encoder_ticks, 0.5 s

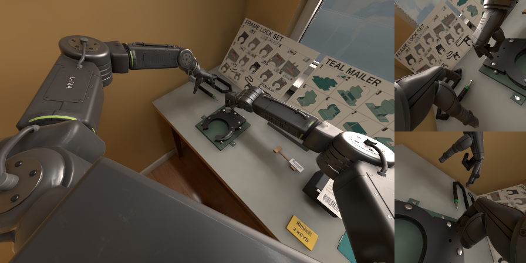R joints 71 10 -91 69 50 -39 34, 611 89 842, 10 8 -99, 76 64 12, 0, tips 18 37 68, 15 39 104, 5 37 63, -8 34 56, -19 33 50. L joints 90 44 -110 75 107 -35 -18, 635 222 890, 0 0 -100, -76 65 0, 81, tips 13 11 103, 20 -89 104, 6 -90 105, -9 -33 55, -18 -33 50. Torso joints 712. Base. Camera 120 31 1368, 49 22 -85, 40 -91 0
2854,2158,1008,2829,2620,1605,2434,0,18,37,68,15,39,104,5,37,63,-8,34,56,-19,33,50,3076,2548,793,2897,3263,1653,1848,81,13,11,103,20,-89,104,6,-90,105,-9,-33,55,-18,-33,50,712,0,0,2048

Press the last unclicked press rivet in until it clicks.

2845,2237,1009,2878,2640,1625,2399,0,18,37,68,15,40,105,5,36,62,-8,34,56,-19,32,51,3076,2549,792,2899,3262,1655,1848,81,12,11,103,20,-89,104,6,-90,105,-9,-33,55,-18,-33,50,713,0,0,2048
